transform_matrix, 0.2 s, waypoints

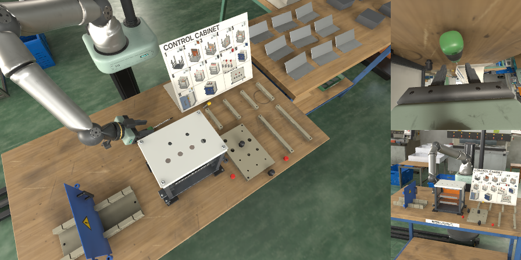R 502 -40 45, -7 79 -61, -100 -9 0, 46. Base. Camera 935 -81 750, -40 26 -88, 52 86 2
matrix: 0.052 -0.996 -0.070 0.502 -0.612 -0.087 0.786 -0.040 -0.789 0.002 -0.614 0.045; gripper: 0.046
base: 0.000 0.000 0.000

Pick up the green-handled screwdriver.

matrix: 0.049 -0.997 -0.062 0.502 -0.622 -0.079 0.779 -0.036 -0.782 0.001 -0.624 0.027
